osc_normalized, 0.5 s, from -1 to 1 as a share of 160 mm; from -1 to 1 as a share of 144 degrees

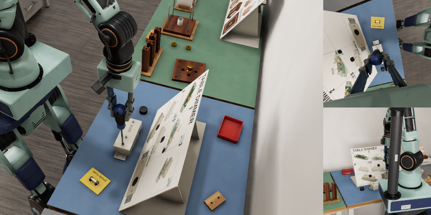R 390 30 1067, 0 0 -100, -99 -17 0, 31. Base. Camera 710 -442 1750, -25 61 -76, 89 46 7

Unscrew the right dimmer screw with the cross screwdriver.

[0.017, 0.005, 0.001, 0.003, 0.004, 0.418, 0.99, 0.000, 0.000, 0.000]
